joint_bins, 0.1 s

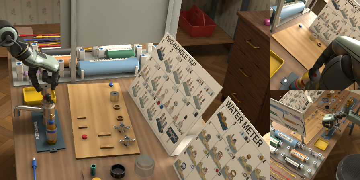R joints -32 -9 127 -8 -81 11, 438 212 139, 0 0 -100, 95 32 0, 17, tips 20 32 149, 20 82 150, 8 54 76, -14 52 68. Torso joints 757. Base. Camera 620 -978 929, 10 83 -55, 99 -6 9

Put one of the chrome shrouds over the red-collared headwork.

127 128 127 128 129 129 4 128 128 128 128 128 128 128 128 128 128 128 128 128 128 128 128
